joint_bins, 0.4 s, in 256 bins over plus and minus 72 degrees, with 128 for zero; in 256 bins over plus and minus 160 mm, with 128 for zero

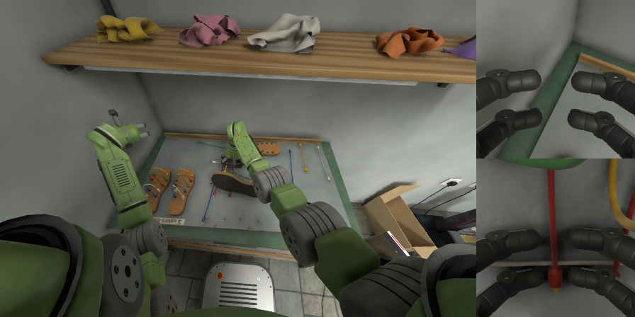R joints -24 53 2 33 153 105 76, 627 70 11, -1 10 -99, -8 99 10, 21, tips 18 -19 130, 18 18 130, -18 18 130, -18 -18 130. L joints 32 -20 83 61 163 81 -119, 595 488 260, 74 35 -58, 43 -90 0, 22, tips 18 19 130, 18 -19 130, -18 -19 131, -18 18 130. Torso joints 709. Base. Camera 110 7 729, 62 4 -78, 6 -100 0

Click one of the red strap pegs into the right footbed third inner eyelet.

128 129 126 126 129 126 129 42 128 128 129 128 128 128 128 128 128 128 128 128 128 128 128 128 128 128 128 45 128 128 128 128 128 128 128 128 128 128 128 128 128 128 128 128
